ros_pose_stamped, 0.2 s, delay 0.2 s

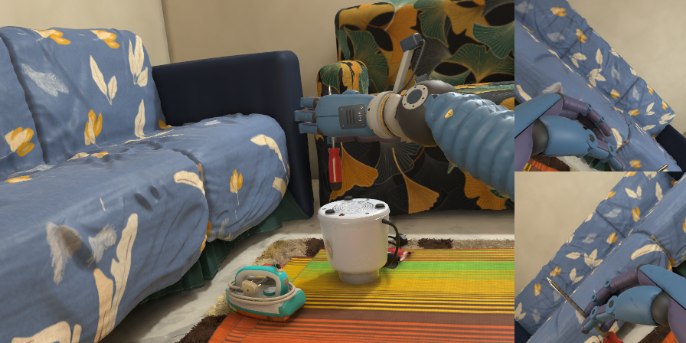R 710 -77 496, 51 86 6, 86 -51 0, 1, tips 15 33 144, 23 50 142, 5 49 143, -11 47 137. L 667 91 557, 37 -93 -3, -93 -37 1, 33, tips 15 -18 145, 23 -65 142, 6 -66 142, -10 -67 137. Camera 435 1004 638, 38 -90 -19, -92 -36 -12
right_pose: {position: {x: 0.7103, y: -0.0768, z: 0.4956}, orientation: {x: -0.596, y: -0.340, z: -0.631, w: 0.362}}
right_gripper: {position: 0.0012}
right_thumb: {thumb_x: 0.0148, thumb_y: 0.0333, thumb_z: 0.1440}
right_index: {index_x: 0.0228, index_y: 0.0496, index_z: 0.1419}
right_middle: {middle_x: 0.0054, middle_y: 0.0494, middle_z: 0.1427}
right_ring: {ring_x: -0.0107, ring_y: 0.0470, ring_z: 0.1367}
left_pose: {position: {x: 0.6671, y: 0.0909, z: 0.5567}, orientation: {x: 0.593, y: -0.401, z: 0.576, w: 0.394}}
left_gripper: {position: 0.0328}
left_thumb: {thumb_x: 0.0152, thumb_y: -0.0177, thumb_z: 0.1446}
left_index: {index_x: 0.0227, index_y: -0.0652, index_z: 0.1419}
left_middle: {middle_x: 0.0058, middle_y: -0.0658, middle_z: 0.1419}
left_ring: {ring_x: -0.0103, ring_y: -0.0673, ring_z: 0.1374}

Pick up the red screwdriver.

right_pose: {position: {x: 0.6836, y: -0.0050, z: 0.5119}, orientation: {x: -0.512, y: -0.384, z: -0.642, w: 0.423}}
right_gripper: {position: 0.0000}
right_thumb: {thumb_x: 0.0172, thumb_y: 0.0534, thumb_z: 0.1418}
right_index: {index_x: 0.0213, index_y: 0.0395, index_z: 0.1374}
right_middle: {middle_x: 0.0052, middle_y: 0.0408, middle_z: 0.1379}
right_ring: {ring_x: -0.0106, ring_y: 0.0471, ring_z: 0.1370}
left_pose: {position: {x: 0.6603, y: 0.0721, z: 0.5704}, orientation: {x: 0.570, y: -0.420, z: 0.566, w: 0.422}}
left_gripper: {position: 0.0346}
left_thumb: {thumb_x: 0.0152, thumb_y: -0.0163, thumb_z: 0.1443}
left_index: {index_x: 0.0227, index_y: -0.0661, index_z: 0.1420}
left_middle: {middle_x: 0.0058, middle_y: -0.0663, middle_z: 0.1419}
left_ring: {ring_x: -0.0104, ring_y: -0.0674, ring_z: 0.1374}
